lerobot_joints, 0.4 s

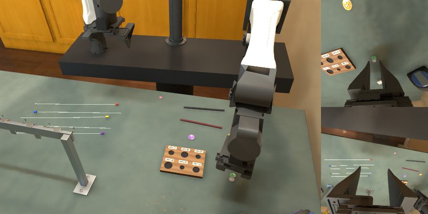R joints 35 0 98 79 91 34, 252 -140 1004, 6 2 -100, -2 100 2, 75. L joints 7 53 58 60 88 -7, 534 244 842, 16 -5 -99, 24 97 -1, 27. Camera 980 160 1436, -72 -17 -67, -19 98 -5
{"right_j1.pos": 34.7, "right_j2.pos": -0.1, "right_j3.pos": 97.8, "right_j4.pos": 78.7, "right_j5.pos": 90.8, "right_j6.pos": 33.6, "right_grip.pos": 100, "left_j1.pos": 6.8, "left_j2.pos": 52.8, "left_j3.pos": 57.8, "left_j4.pos": 60.2, "left_j5.pos": 88.4, "left_j6.pos": -6.9, "left_grip.pos": 35}

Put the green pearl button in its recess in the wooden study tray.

{"right_j1.pos": 34.7, "right_j2.pos": -0.1, "right_j3.pos": 97.8, "right_j4.pos": 78.7, "right_j5.pos": 90.8, "right_j6.pos": 33.6, "right_grip.pos": 100, "left_j1.pos": 6.8, "left_j2.pos": 55.2, "left_j3.pos": 57.8, "left_j4.pos": 58.5, "left_j5.pos": 88.3, "left_j6.pos": -4.1, "left_grip.pos": 35}
